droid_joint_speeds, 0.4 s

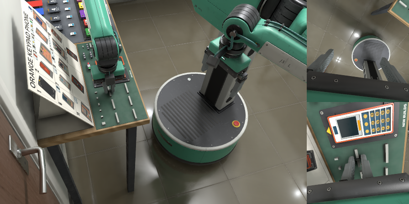R joints 89 21 -105 91 -91 74 1, 594 -44 21, 0 0 -100, -94 35 0, 15. L joints 105 65 -84 133 108 -100 70, 398 270 251, 0 0 -100, 0 -100 0, 110. Torso joints 582. Base. Camera 928 568 893, -40 -43 -81, -79 61 7

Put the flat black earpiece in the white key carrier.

[0.00, 0.00, 0.00, 0.00, 0.00, 0.00, 0.00, 0.79, 0.00, 0.00, 0.00, 0.00, 0.00, 0.00, 0.00, 0.00, 0.000, 0.000, 0.000, 0.000]
